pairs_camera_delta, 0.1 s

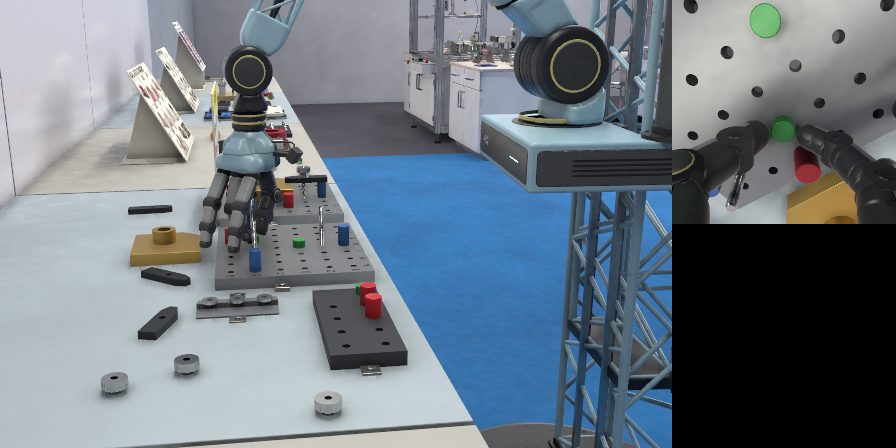R -150 4 1403, 1 96 27, -50 24 -83, 22, tips 0 -24 176, 30 95 176, 0 21 178, -30 95 176. Base. Camera 427, -1 -96 -27

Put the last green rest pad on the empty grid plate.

position x=+0 y=-29 z=-8 grip=+5 thumb thumb_x=+0 thumb_y=-3 thumb_z=+0 index index_x=+0 index_y=+14 index_z=-7 middle middle_x=+0 middle_y=+2 middle_z=+0 ring ring_x=+0 ring_y=+14 ring_z=-7 | base forward=+0 left=+0 turn_left=+0.0
